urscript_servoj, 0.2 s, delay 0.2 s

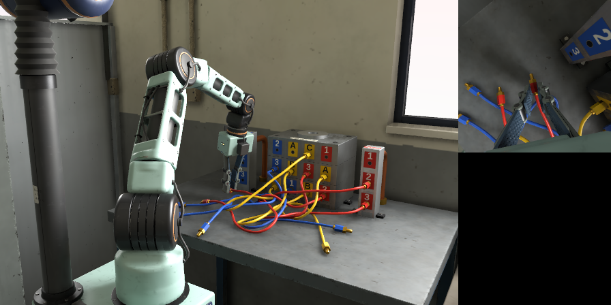R joints -33 37 -28 80 30 63 -72, 597 199 52, 8 18 -98, 94 -35 1, 14. Torso joints 248. Base. Camera -515 -555 474, 81 55 -23, 56 -83 0
servoj([-0.5793, 0.6481, -0.4900, 1.3951, 0.5176, 1.0971, -1.2511])
rq_move(228)
set_torso([0.248])
set_base([0.000, 0.000, 0.0000])

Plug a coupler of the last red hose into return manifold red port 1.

servoj([-0.4701, 0.4459, -0.4350, 1.6006, 0.6838, 0.9950, -1.3748])
rq_move(255)
